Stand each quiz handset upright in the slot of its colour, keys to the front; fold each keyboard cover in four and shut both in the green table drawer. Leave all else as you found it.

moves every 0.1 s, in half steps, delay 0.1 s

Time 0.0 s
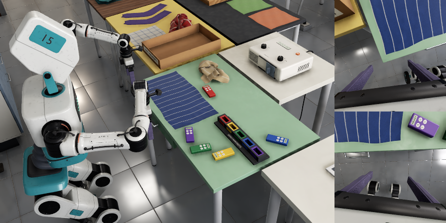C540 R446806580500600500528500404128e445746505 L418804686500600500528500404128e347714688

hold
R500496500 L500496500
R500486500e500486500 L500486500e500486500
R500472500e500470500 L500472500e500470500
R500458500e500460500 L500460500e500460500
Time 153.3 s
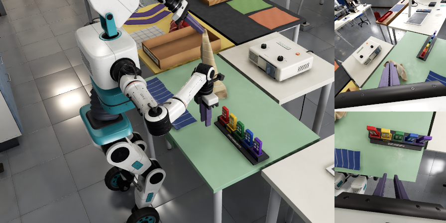C540 R517766543500600500545500411027e471705483 L523725670567572485467512406002e428705728

L464570576500486518500
L463570573501488516500e453516521
L463570573499486515500e449514521
L462570575499486515500
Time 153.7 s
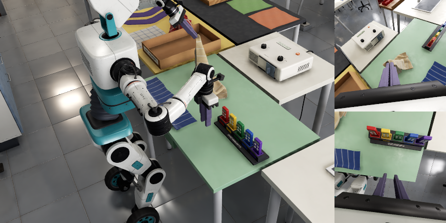C540 R517766543500600500545500411027e471705483 L515741686559580491475507403002e417711733

L462570575501486516500
L464568576501486516500
L463568573502484514500
L463570573502484514500
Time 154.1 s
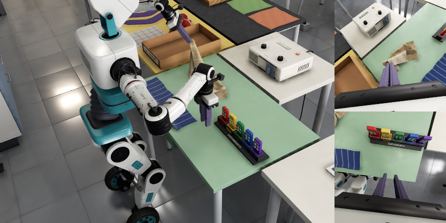C540 R517766543500600500545500411027e471705483 L507756702550586496485504401002e407715737

L462570575502484514500
L462568575502484514500
L465564569503486513500
L478540543503492508500
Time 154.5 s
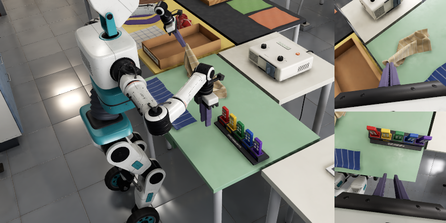C540 R517766543500600500545500411027e471705483 L499771719541591502496504400002e400718738

L492512516
hold
hold
L501500498
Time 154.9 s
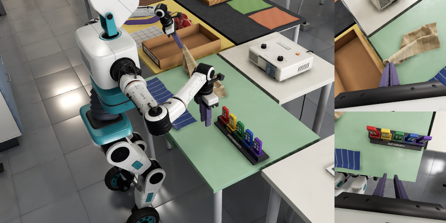C540 R517766543500600500545500411027e471705483 L496776724537593505499505400002e398719738

hold
L501500498
L501500498
hold
hold
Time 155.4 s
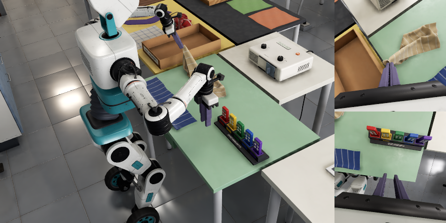C540 R517766543500600500545500411027e472705483 L496776724537593505499505400002e398719738

hold
L497482510499500497500
L495464522498500495500
L494454526498502495500
L494456526500502496500
